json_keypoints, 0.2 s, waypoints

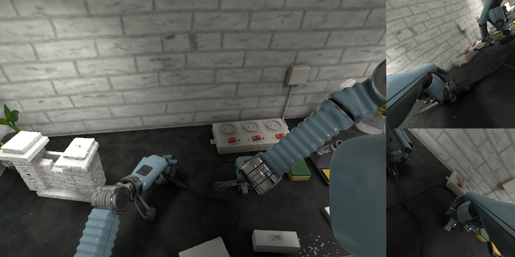R 489 44 42, -21 -9 -97, 96 -18 -19, 30, tips 16 66 126, 26 112 128, 8 113 127, -10 65 58, -22 62 51. L 567 282 23, 19 -18 -96, -82 51 -26, 12, tips 15 -73 126, 26 -101 127, 6 -103 127, -9 -64 58, -22 -63 51. Camera 79 249 642, 76 -8 -65, -11 -99 0
{"right": {"points": [514.4, 55.6, 158.6, 465.0, 48.8, 46.7, 512.9, 39.9, 37.0], "thumb": [16.3, 66.3, 126.4], "index": [25.7, 112.0, 128.1], "middle": [7.7, 113.0, 126.7], "ring": [-10.1, 64.9, 57.9], "little": [-21.6, 62.3, 50.8]}, "left": {"points": [543.6, 303.6, 138.2, 553.5, 289.8, 18.3, 579.8, 273.4, 26.7], "thumb": [15.3, -73.1, 126.1], "index": [26.1, -100.5, 127.3], "middle": [6.5, -102.7, 127.0], "ring": [-9.4, -64.0, 58.3], "little": [-22.2, -62.9, 51.1]}}

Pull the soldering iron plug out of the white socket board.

{"right": {"points": [514.5, 55.5, 158.6, 472.2, 47.4, 45.3, 505.7, 41.2, 38.5], "thumb": [16.8, 73.3, 125.4], "index": [25.2, 105.5, 126.6], "middle": [7.2, 106.5, 124.7], "ring": [-10.4, 65.2, 57.9], "little": [-20.9, 62.3, 50.4]}, "left": {"points": [543.7, 303.7, 137.8, 558.6, 286.8, 19.5, 575.0, 276.6, 24.7], "thumb": [17.4, -89.5, 119.3], "index": [23.9, -90.1, 125.0], "middle": [5.9, -91.6, 123.6], "ring": [-9.9, -63.7, 58.7], "little": [-21.7, -62.9, 50.9]}}
